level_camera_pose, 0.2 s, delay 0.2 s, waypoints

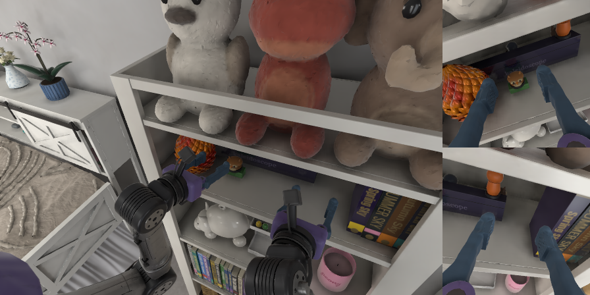R 157 424 331, 50 20 84, 86 0 -51, 58. L -50 419 449, 56 26 79, 81 0 -58, 55. Camera 568, -4 64 77, 100 7 0
R539606333550520584586500449058 L487605362556526579581500442055

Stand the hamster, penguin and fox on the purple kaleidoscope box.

R539606333551520584585500448057 L488607364556525579581500442055
